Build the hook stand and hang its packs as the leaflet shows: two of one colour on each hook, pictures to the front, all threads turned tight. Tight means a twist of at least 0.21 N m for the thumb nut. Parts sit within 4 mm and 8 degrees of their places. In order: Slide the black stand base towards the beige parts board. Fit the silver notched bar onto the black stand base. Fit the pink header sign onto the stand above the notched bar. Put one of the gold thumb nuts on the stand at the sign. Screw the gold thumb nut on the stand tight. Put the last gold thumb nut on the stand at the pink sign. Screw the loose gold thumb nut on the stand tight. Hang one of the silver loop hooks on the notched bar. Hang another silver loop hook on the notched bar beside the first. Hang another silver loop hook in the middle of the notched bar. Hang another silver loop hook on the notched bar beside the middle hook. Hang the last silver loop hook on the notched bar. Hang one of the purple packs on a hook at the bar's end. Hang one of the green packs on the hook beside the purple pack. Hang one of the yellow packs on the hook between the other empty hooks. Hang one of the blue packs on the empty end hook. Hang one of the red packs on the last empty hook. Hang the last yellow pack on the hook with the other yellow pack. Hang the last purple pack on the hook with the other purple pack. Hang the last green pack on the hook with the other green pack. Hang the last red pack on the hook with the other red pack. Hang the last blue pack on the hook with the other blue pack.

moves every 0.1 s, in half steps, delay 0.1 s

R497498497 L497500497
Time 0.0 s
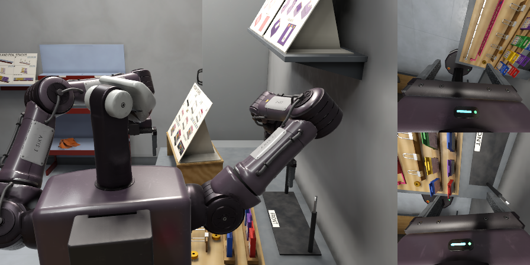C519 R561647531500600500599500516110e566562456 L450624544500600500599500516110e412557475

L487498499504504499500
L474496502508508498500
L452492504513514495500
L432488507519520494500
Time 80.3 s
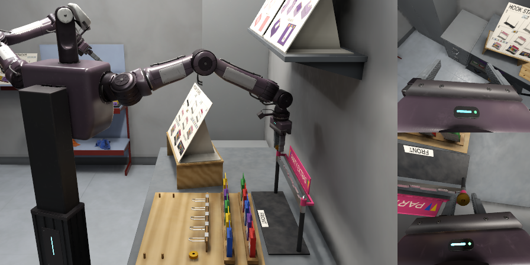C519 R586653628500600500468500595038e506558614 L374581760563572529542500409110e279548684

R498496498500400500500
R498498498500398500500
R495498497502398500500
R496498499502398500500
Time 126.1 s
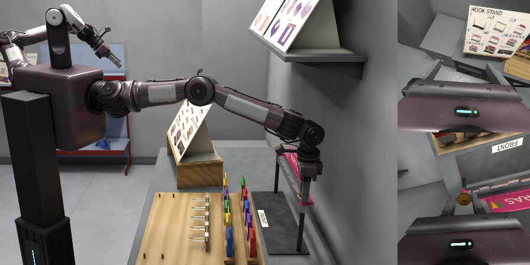C519 R586653526500600499516501599038e504569546 L406580733568572515522500402110e297548679

R496498499500396500500e500504500
R496498501500394500500e500502502
R496496501500394500500e500502502
R496496501500394500500e500502502
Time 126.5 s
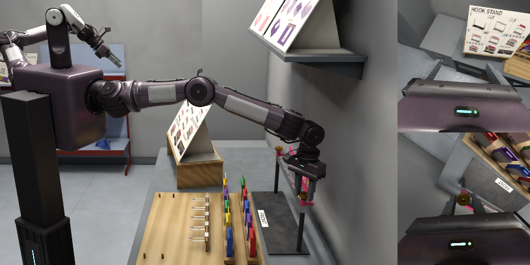C519 R586653526500600500432500573038e504570546 L406580733568572515522500402110e297548679

R494496499500394500500e500502502
R494498499500394500500e500502502
R496498499500394500500e500504500
R496496499500394500500e500504500
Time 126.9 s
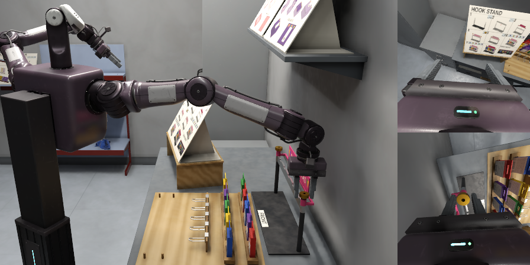C519 R586653526500600500401500511038e504570546 L406580733568572515522500402110e297548679

R496498499500394500500e500504500
R496498501500396500500e500502502
R494496499500402500500e500504500
R494496501500438500500
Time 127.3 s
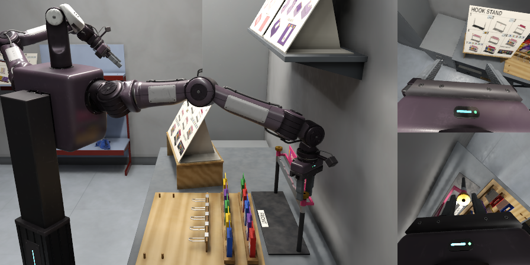C519 R586653526500600500430500429038e504570546 L406580733568572515522500402110e297548679

hold
hold
R496496499500500500488
hold
hold
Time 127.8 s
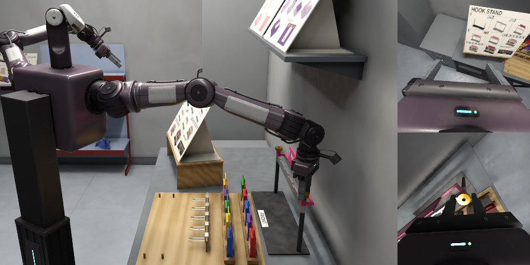C519 R586653526500600500444500417038e504571545 L406580733568572515522500402110e297548679

hold
hold
hold
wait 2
R496498499500546500500
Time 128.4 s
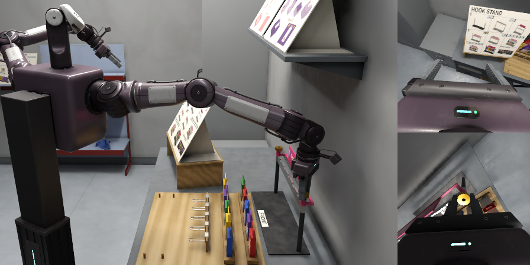C519 R586653526500600500444499417029e504571545 L406580733568572515522500402110e297548679

R496498499500590500500
R496498499500604498500
R496498499500606498500
R494498499500606500500
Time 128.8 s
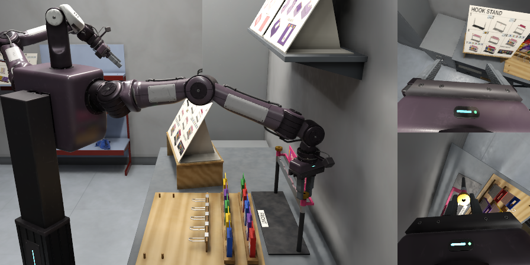C519 R586653526500600500409500458028e504568546 L406580733568572515522500402110e297548679

R494498499500606500500
R494498499500606500500
R494498499500606500500
R494498499500604498500
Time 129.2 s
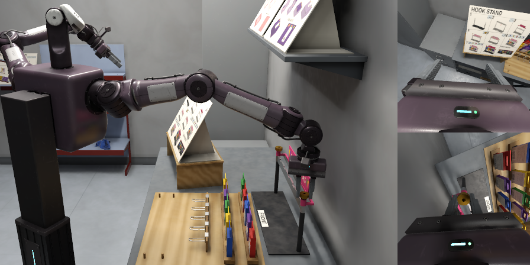C519 R586653526500600500407500537028e503566547 L406580733568572515522500402110e297548679

R494498499500604498500
R494498499502606500500
R494498499502606500500
R494498499500604500500e506524507
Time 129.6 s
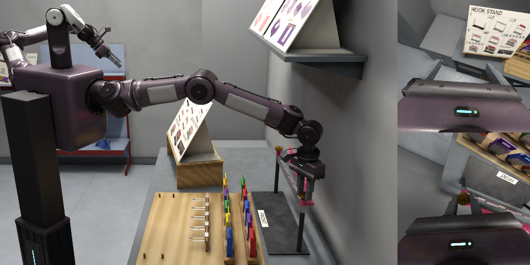C519 R586653526500600500463500593028e503567546 L406580733568572515522500402110e297548679

R494498499500604500500
R494498499500606500500e503512505
R494498499500606500500
R494498499500604500500e501504504
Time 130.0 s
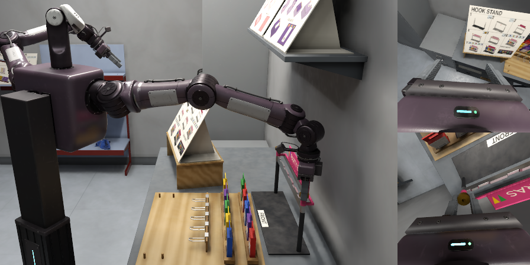C519 R586653526500600500542500591028e504570547 L406580733568572515522500402110e297548679

R494498499500606500500e500498500
R494498499500606500500
R494498501500604500500e501500504
R494498501500606500500
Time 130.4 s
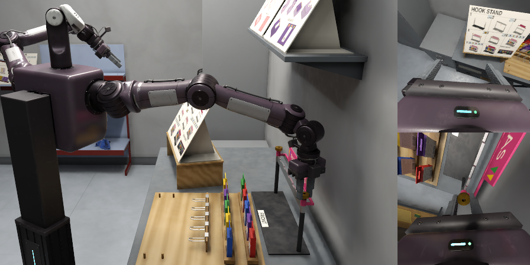C519 R586653526500600500595500532028e504571547 L406580733568572515522500402110e297548679

R494498501500606500500e500498502
R494498499500606500500
R494498499500604500500e500502502
R494498499500606500500
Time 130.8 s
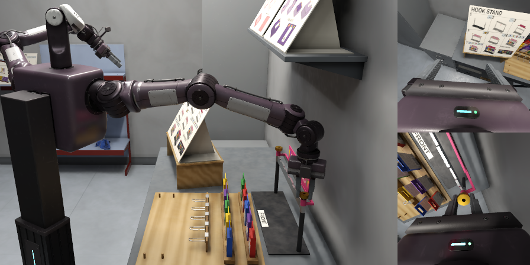C519 R586653526500600500593500463028e504570547 L406580733568572515522500402110e297548679

R494498501500606500500e502504502
R494498501500606500500e501500504
R494498501500598500509
R494498499500560500500e500500502
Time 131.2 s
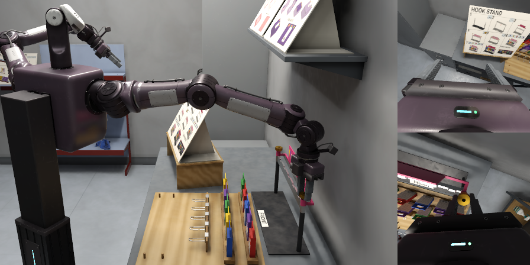C519 R586653526500600500527500404028e504570547 L406580733568572515522500402110e297548679

R494498499500520500500
hold
R496496499500492500500
R498496498500454500500
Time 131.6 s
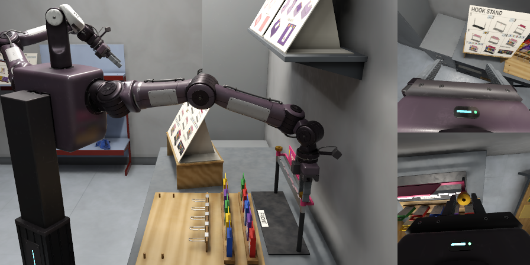C519 R585653526499600500500500400037e504570547 L406580733568572515522500402110e297548679

R498496500500414500500
R496496501502396500500
R494496499502396498500
R494498499500396498500
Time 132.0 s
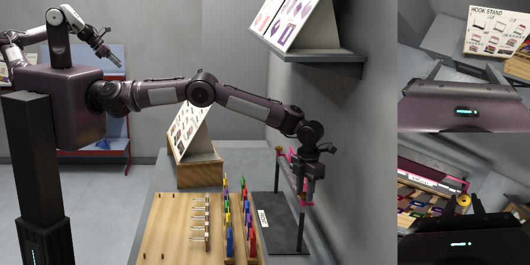C519 R586653526499600500552500415037e504568547 L406580733568572515522500402110e297548679

R496496499500394500500
R496496499500394500500
R496498499500396500500
R496498501500396500500
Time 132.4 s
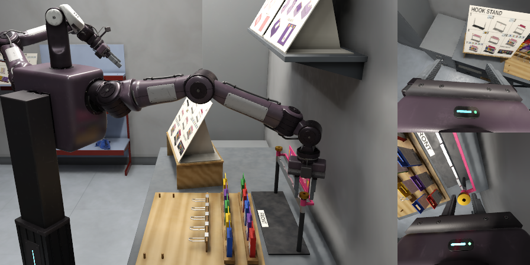C519 R586653526500600500598500479037e503566546 L406580733568572515522500402110e297548679

R496498499500394500500
R496496499500396500500
R496496499502396500500
R496498501502394500500
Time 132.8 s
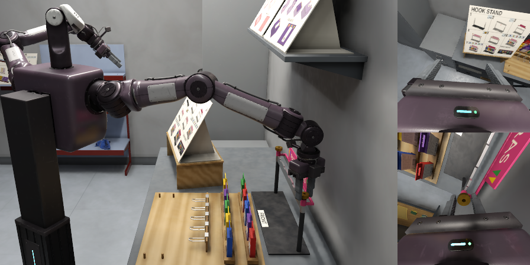C519 R586653526499600499583501556037e504567547 L406580733568572515522500402110e297548679

R496498499500396500500
R496498499500396500500e502512500
R494498499502396500500e500500500
R494496501502396500500e500500500
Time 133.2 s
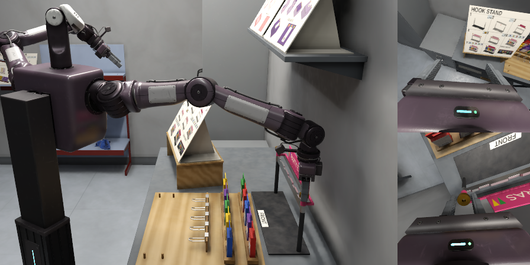C519 R586653526499600499516501599037e504570546 L406580733568572515522500402110e297548679

R496496499500394500500e500502502
R496496499500394500500
R496496501502394500500e500504498
R496498499500394500500e498494502
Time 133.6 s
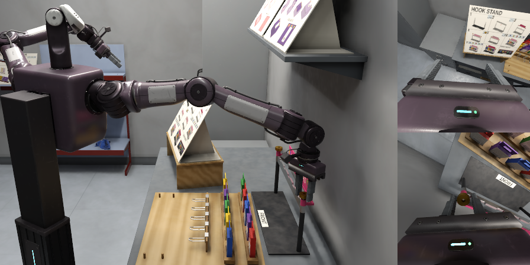C519 R586653526500600500440500580037e504571546 L406581733568572515522500402110e297548679

R494498501500394500500
R494496499500394500500e500504500
R495496497500394500500e503500503
R496496501500394500500e500502502
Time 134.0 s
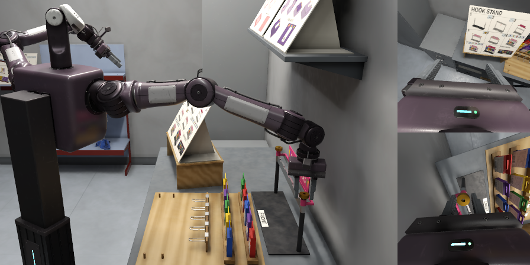C519 R586653526500600500401500511037e504570546 L406580733568572515522500402110e297548679

R494498501500394500500e500502502
R494498499500394500500e500502502
R496496499500402500500e500500502
R496496499500440500500
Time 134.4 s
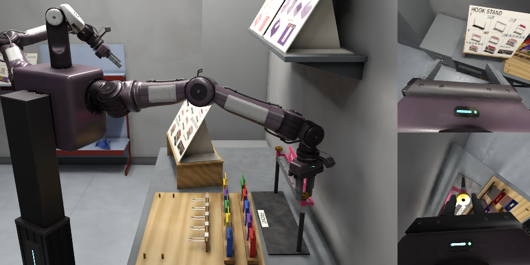C519 R586653526500600500417500444037e504570546 L406580733568572515522500402110e297548679

R496496501500478500500
R496498499
R496498499500500500489
R494498499
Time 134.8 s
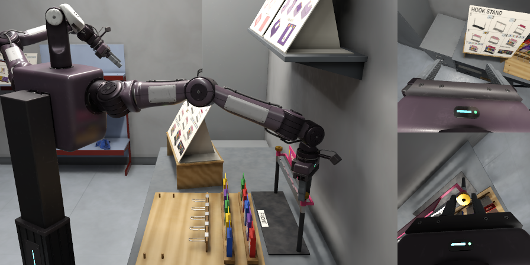C519 R586653526500600499444499417037e504570546 L406580733568572515522500402110e297548679

hold
hold
hold
hold
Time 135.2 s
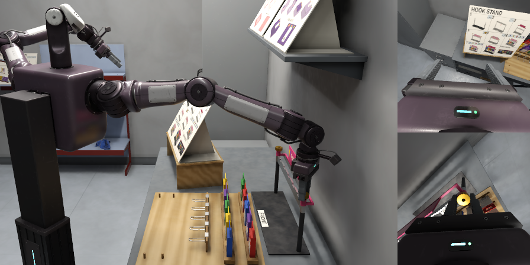C519 R586653526500600499444499417029e504570546 L406580733568572515522500402110e297548679

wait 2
R496496499502546500500
R496496499500592500500
R496496499500606500500
R496496499500604498500
